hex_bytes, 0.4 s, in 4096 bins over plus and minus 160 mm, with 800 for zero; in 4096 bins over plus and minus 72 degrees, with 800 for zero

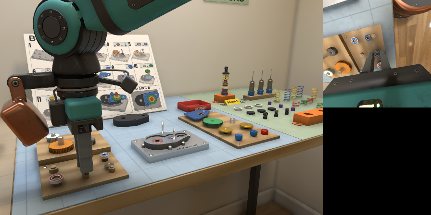R -135 205 401, 1 100 0, 47 0 -88, 18. Camera 1044, 0 26 97, 100 0 0

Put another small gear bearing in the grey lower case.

B8972568E800800800DF6
